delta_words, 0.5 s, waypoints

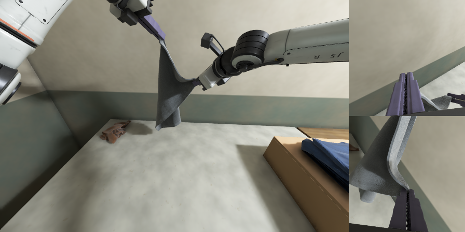R 96 137 502, -25 48 84, 71 -50 50, 3. L -53 -29 549, 50 48 72, 85 -9 -53, 3. Base. Head 6 32. Camera 1359, 0 52 85, 100 0 0

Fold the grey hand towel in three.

R right 3 up 3 away 1 tipaway 1 tipright 1 close 1 L left 1 down 2 tipnear 2 ccw 2 tipright 2 close 3 B500500500 E500501
